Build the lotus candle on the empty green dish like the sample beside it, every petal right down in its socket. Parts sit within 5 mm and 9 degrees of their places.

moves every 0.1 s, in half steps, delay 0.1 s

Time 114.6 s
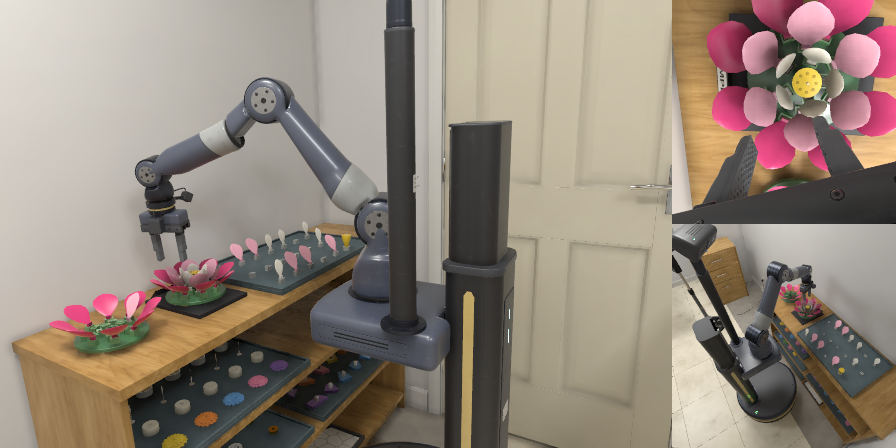C513 R393586543502599511598500482055e465491522

R542498613500458500500
R543498617500456500500
R542500613498456500500
R542498613498456500500
R542498613498456500500
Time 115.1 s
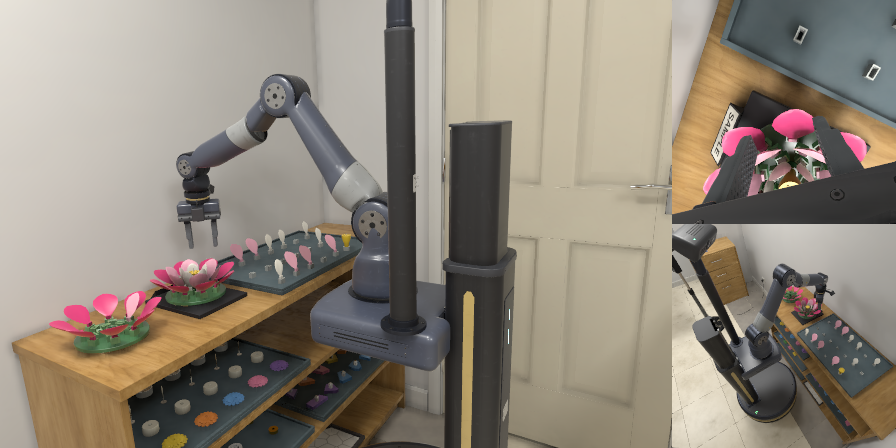C513 R404587574498600509597500523055e473488536

R542498613498456500500
R542500615500456500500
R542500613500456498500
R542502611500456498500
R544506613500456498500
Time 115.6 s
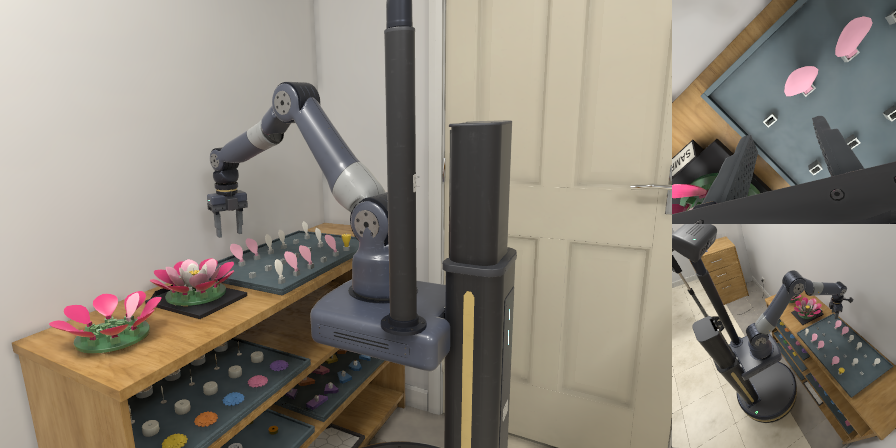C513 R415587605496600506580500560055e477491551

R540512599500458498500
R531518584500464500500
R524518563500472500500
R517514542500480500500
R509508519
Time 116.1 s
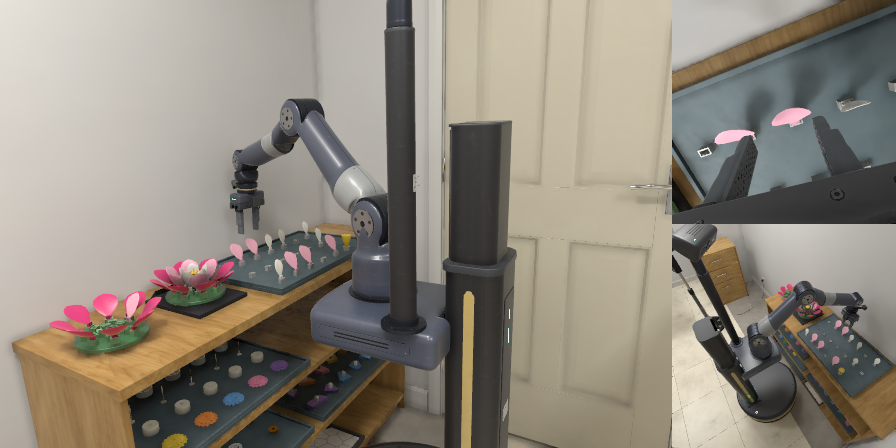C513 R424591628495600503556501583055e479501566

hold
R502498498502500500500
hold
hold
R499504496500498498500
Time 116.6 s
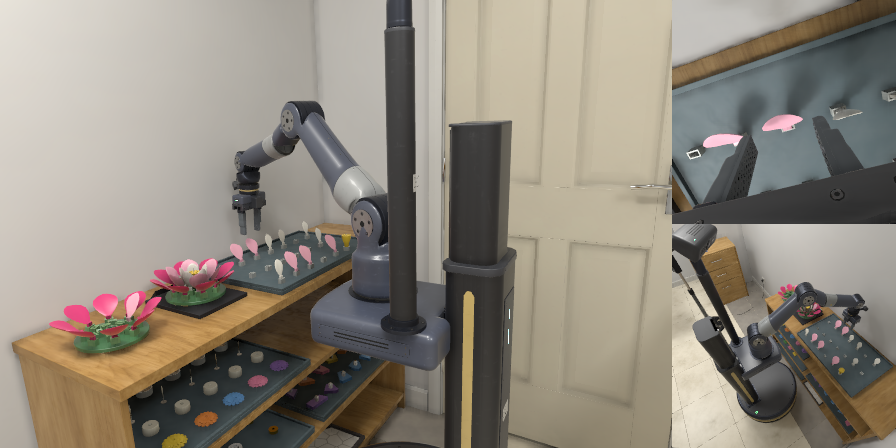C513 R425592629495600503554500584055e479502568

R499510496500496498500
R499522496
R502532498
R502540498
R502540500
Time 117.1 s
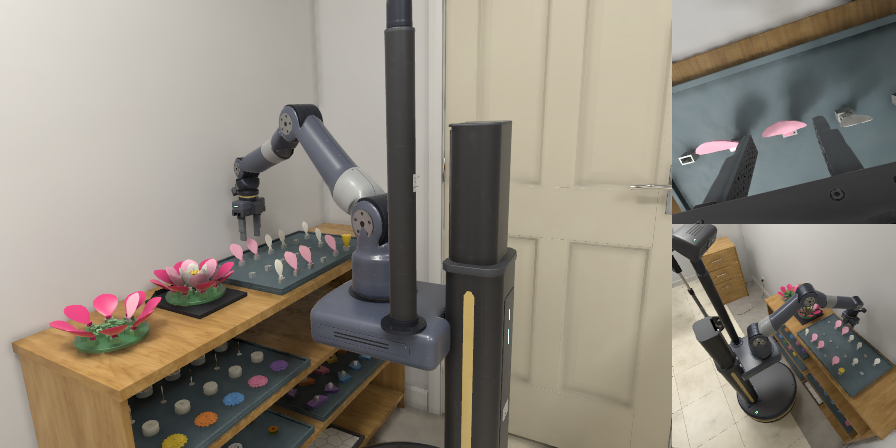C513 R424598629496600503553500585055e478504568

R502528500
R502514500500500500497
R502502498500500500496
hold
R500498500500500500497
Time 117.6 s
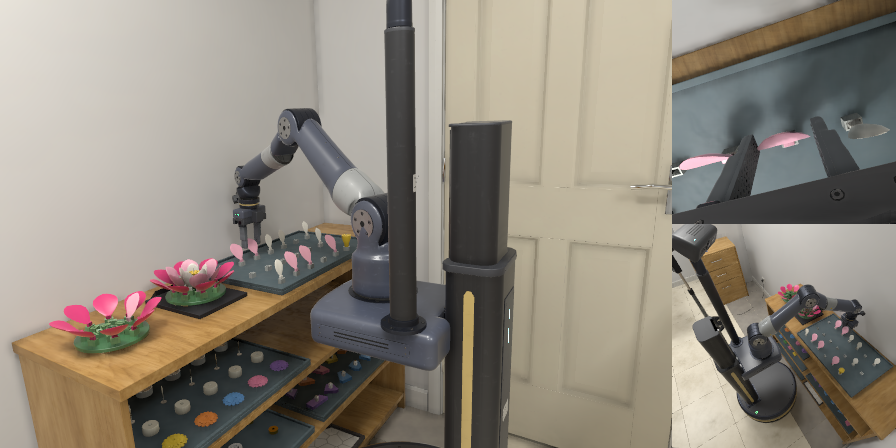C513 R425603629496600503553500585051e477507570

hold
R502498500500500500497
hold
hold
R502496498
R502486498
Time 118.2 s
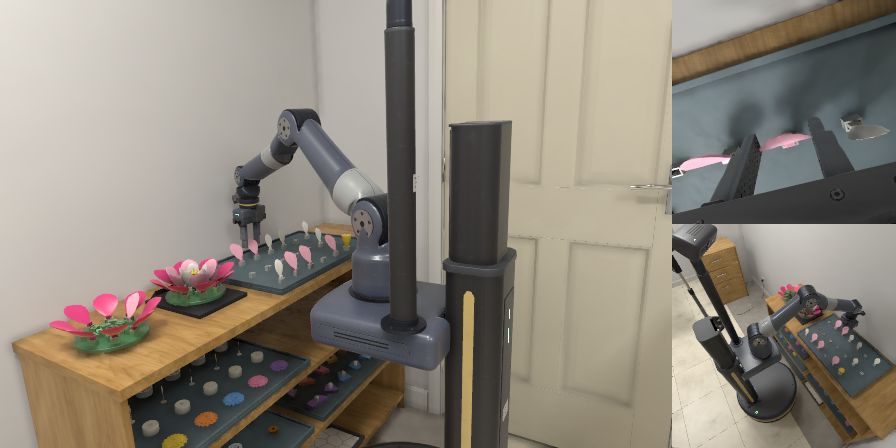C513 R424603629496600503553500585046e477507570

R502470498
R502446500
R500428498
R496414488
R490412475
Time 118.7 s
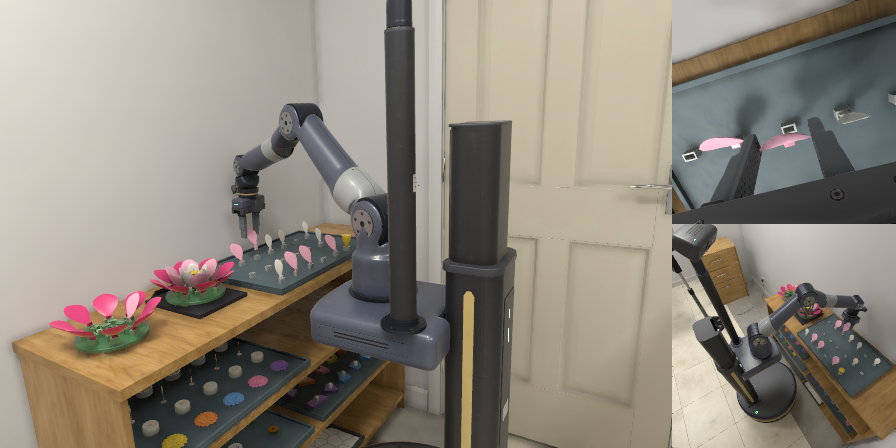C513 R424592629496600503553500585046e479503568

R481428454502504502500
R471454432502510502500
R459476409500512502500
R451488394500514502500
R447496385500516502500
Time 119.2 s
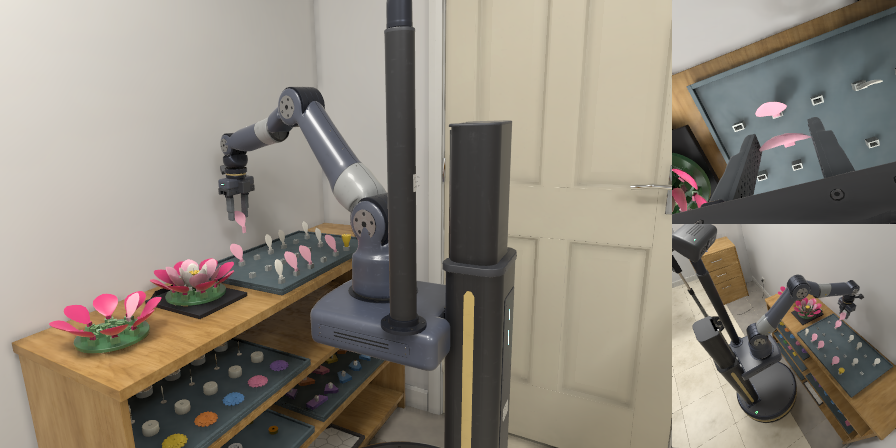C513 R417577614495600504557499582046e479493556

R447498385501516504500
R448498389503516504500
R448498389502516502500
R450500388500514502500
R448498387501514504500
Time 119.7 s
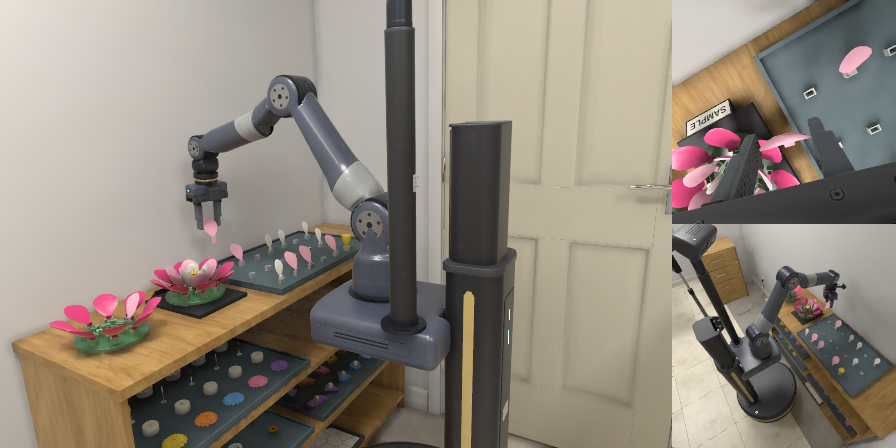C513 R402576583494600507569499572046e475488541

R448498389501516504500
R448498387500516502500
R450498390500516502500
R450498388502516502500
R450500386502516502500
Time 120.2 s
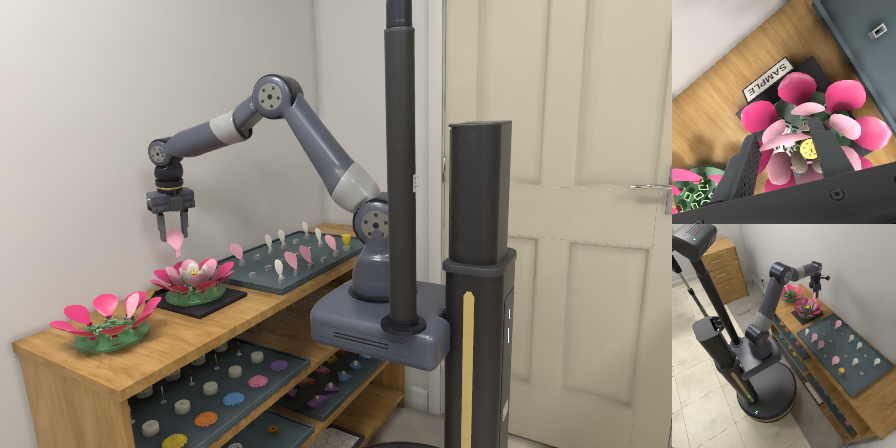C513 R387576553493599510579500561046e468489528

R448500389502514502500
R450502390500514502500
R451506392501516504500
R454516400503514504500
R462524415502512502500
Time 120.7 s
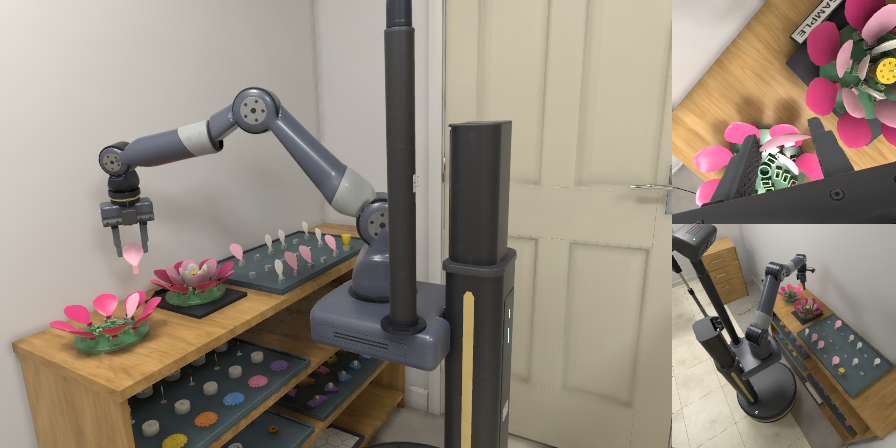C513 R372577522493599513587500549046e458497514

R472524438500510502500
R484518462500506502500
R493510483
R499502494498500500500
hold
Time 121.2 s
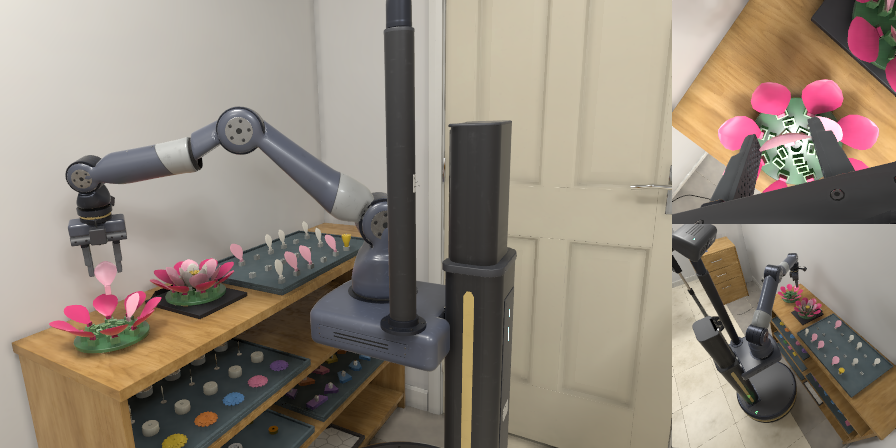C513 R365583507493599515591500542046e451506506

hold
R502524502497502496500
R500552502497502494500
R499564504
R500556502498500498500
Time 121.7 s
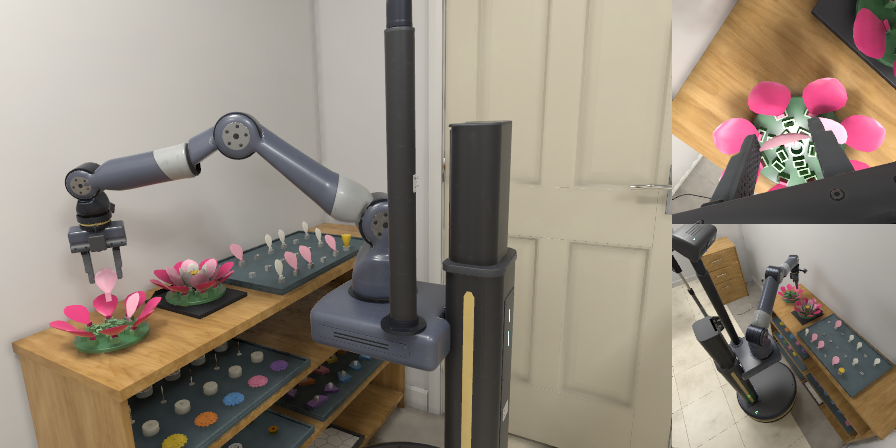C513 R364589507496599513591498541046e449509507

R504540499
R504522499500500500500
R502514500
R502512500
R502514502
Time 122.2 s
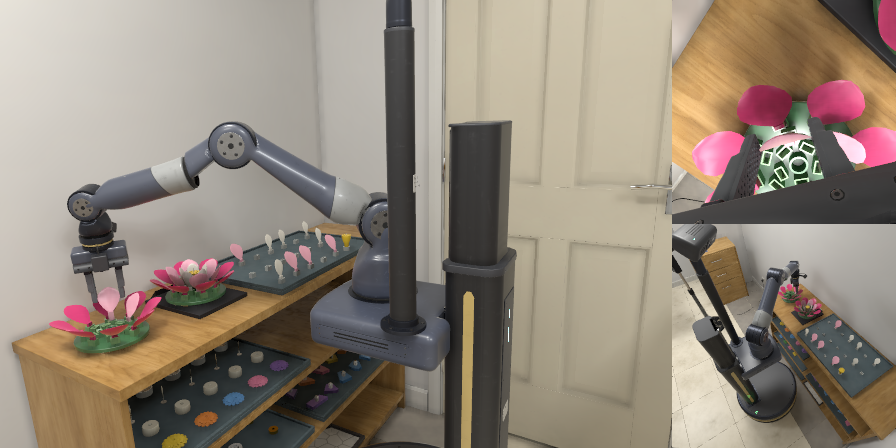C513 R364599507497599513591498541046e446513507

R502514502
R502516500
R504514499
R504512499
hold
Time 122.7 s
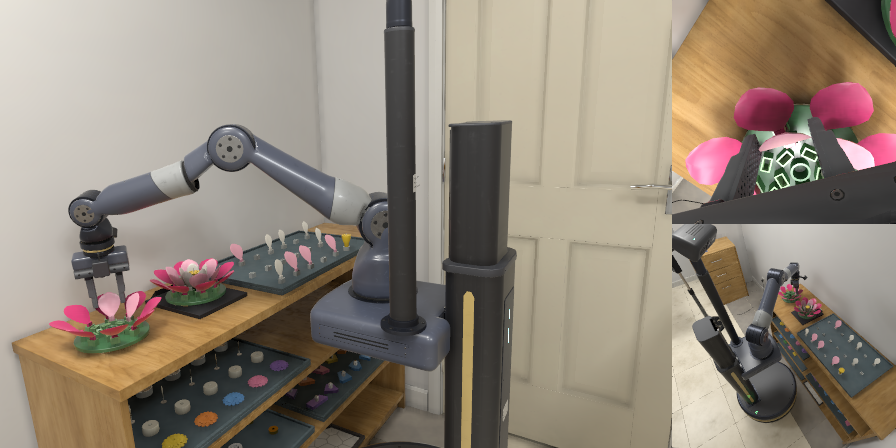C513 R364602507496599513591498541047e445514507

R504504499
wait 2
R504500501
R502498502500500500505
hold
R502494502
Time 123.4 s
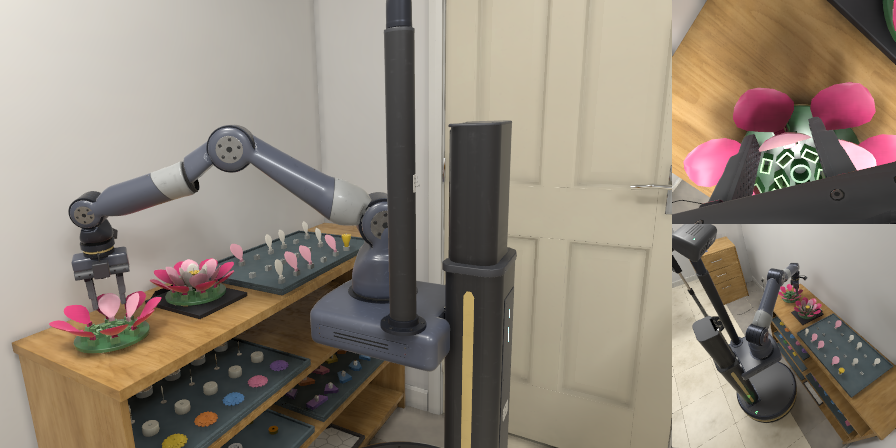C513 R364603507497599513591498541051e445515507

R502480502
R502462502
R502450500
R502448502
R508454511
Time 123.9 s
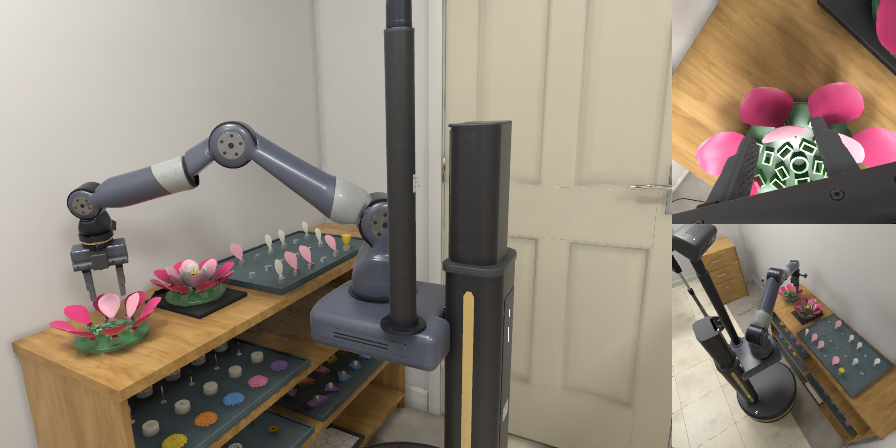C513 R364596507496599513591498541051e447512507

R514460524500498500504
R523470545498494500500
R533480566498490500500
R542490589498486500500
R551494603498484500500
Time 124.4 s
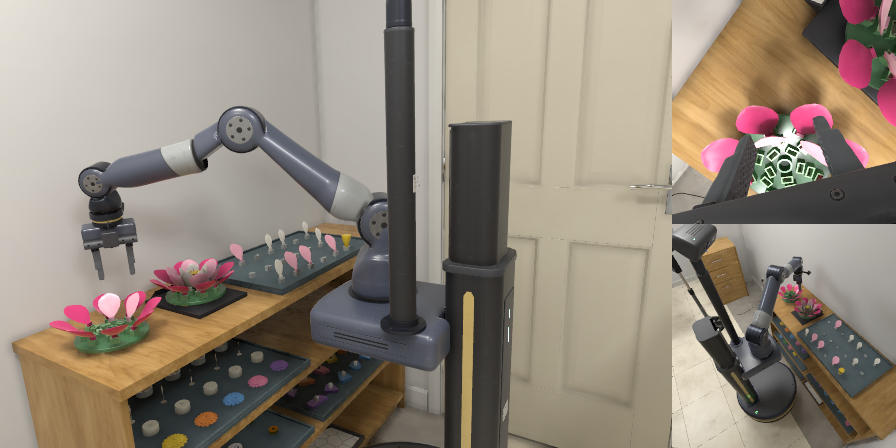C513 R368587516496599512589498545055e452504512

R554496611498484498500
R554498609498484498500
R552500609500484500500
R554498609500484500500
R554496609498482498500
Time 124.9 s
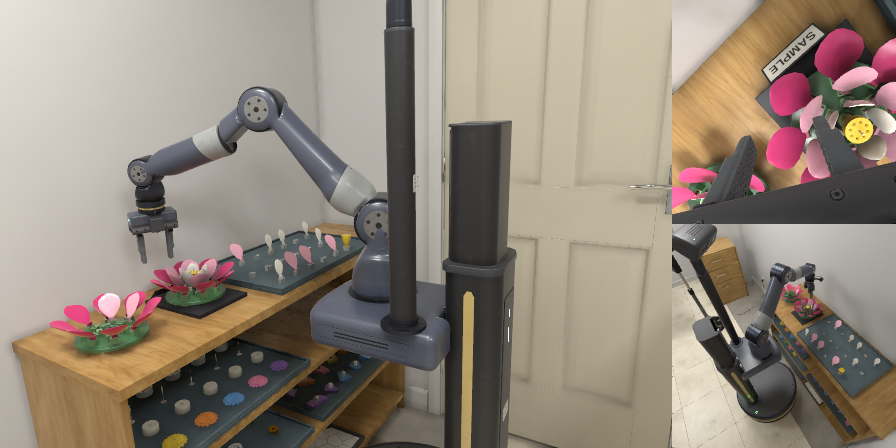C513 R382587545495599509581499558055e462494526

R554498611498482498500
R553500607498484498500
R554498609500484500500
R554498611500484500500
R551498607498484498500
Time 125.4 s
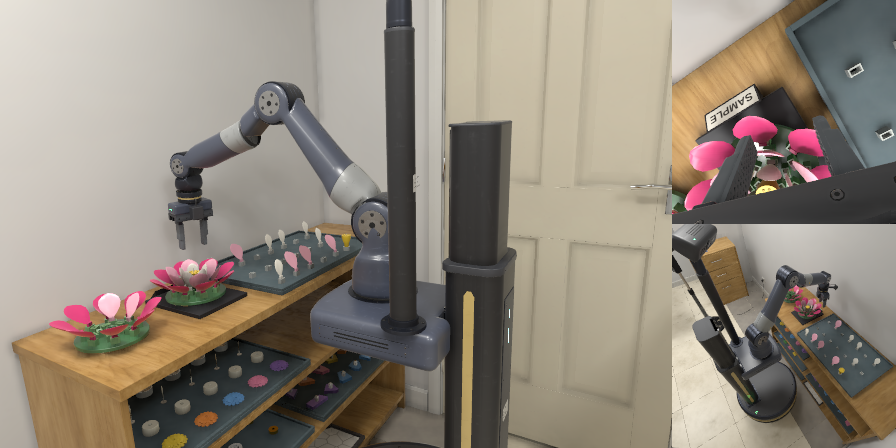C513 R398586578494600506570500572055e471492542

R554502609498482498500
R553506607500482498500
R547512596500484498500
R540516585500486500500
R530518560500490500500
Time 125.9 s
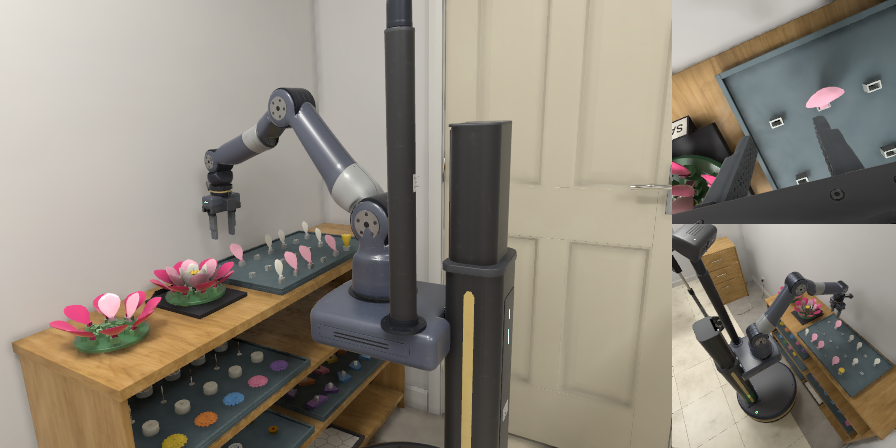C513 R412589606495600503557500582055e475496556

R520516537500494500500
R511508519
hold
R502498498502500500500
R502498498
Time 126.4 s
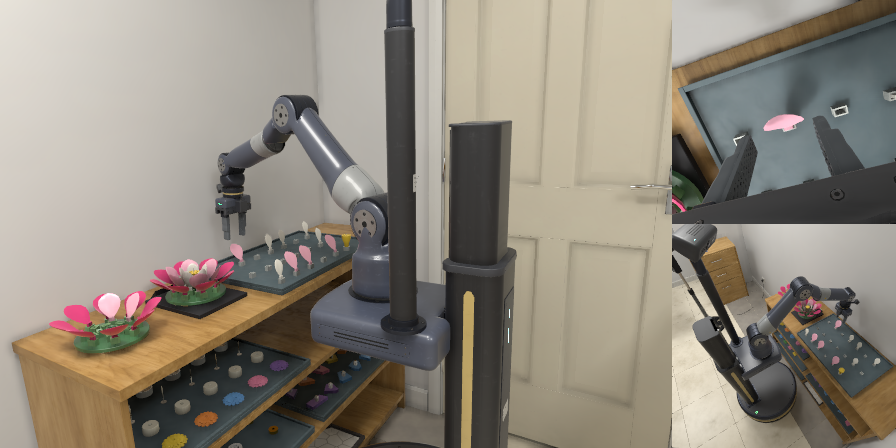C513 R415591614495600503554501584055e475498560

R502502498
R502522498500498498500
R500542498500496498500
R500548498
R502542498500498500500
